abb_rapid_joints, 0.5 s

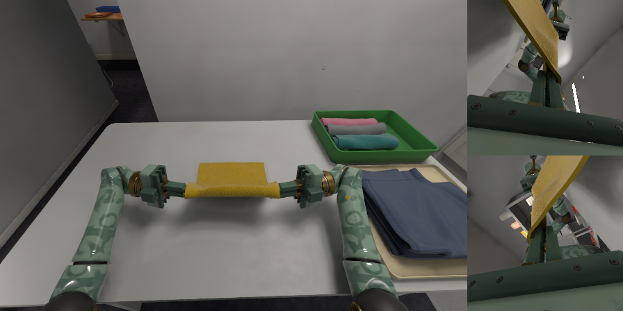R joints 30 5 7 87 148 -136 -98, 463 -104 117, -18 98 -1, -27 -6 -96, 5. L joints 29 11 1 87 147 -126 -107, 466 112 116, -16 -99 -1, 25 -6 97, 4. Torso joints 236. Base. Head 0 45. Camera 193 0 522, 71 0 -71, 0 -100 0
T_ROB_R: MoveAbsJ [29.6,4.9,6.6,87.0,148.1,-136.3,-98.0], vmax, fine, tool0;
T_ROB_R: g_MoveTo 5.0;
T_ROB_L: MoveAbsJ [29.1,11.3,1.0,86.9,146.8,-125.6,-107.0], vmax, fine, tool0;
T_ROB_L: g_MoveTo 3.6;
Set_torso [235.9];
Set_base [0.0,0.0,0.0];
Set_head [-0.1,44.9];

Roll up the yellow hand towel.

T_ROB_R: MoveAbsJ [28.0,6.3,5.1,90.5,144.7,-137.2,-115.9], vmax, fine, tool0;
T_ROB_R: g_MoveTo 6.8;
T_ROB_L: MoveAbsJ [27.5,8.9,3.9,90.8,143.2,-132.6,-120.1], vmax, fine, tool0;
T_ROB_L: g_MoveTo 0.0;
Set_base [0.0,-0.1,0.0];
Set_head [-0.3,44.9];
